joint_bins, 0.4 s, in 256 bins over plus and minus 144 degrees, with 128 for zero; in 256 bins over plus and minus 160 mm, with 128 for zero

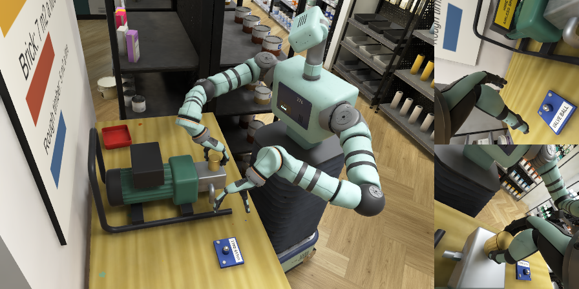R joints 86 22 -52 65 148 -119 -38, 482 30 175, 0 0 -100, -76 66 0, 41, tips 20 11 105, 21 64 105, 6 65 105. L joints 59 68 -42 117 72 -88 53, 555 250 183, 23 30 -92, -89 44 -8, 81, tips 13 10 103, 20 -89 104, 6 -90 105. Torso joints 222. Base. Camera 982 738 963, -45 -63 -63, -85 53 7

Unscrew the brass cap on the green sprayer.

123 134 131 142 113 145 144 160 124 123 127 128 132 128 128 132 128 128 128 128 128 128 128 128 255 128 128 128 128 128 128 128 128 128 127 128 128 128
